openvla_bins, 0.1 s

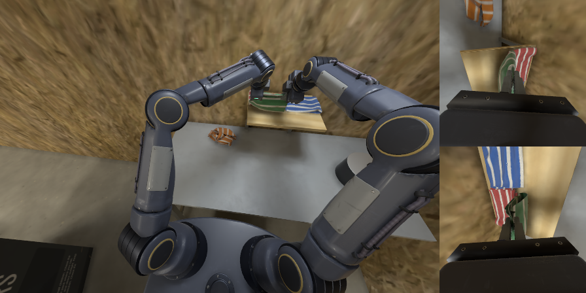R 289 -225 658, -4 1 100, -11 99 -1, 7. L 168 -238 668, 20 3 98, 10 -99 1, 4. Base. Head 8 52. Camera 791, 0 -61 -79

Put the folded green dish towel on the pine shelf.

128 130 128 128 128 128 10 128 130 129 128 128 128 0 128 128 128 128 128
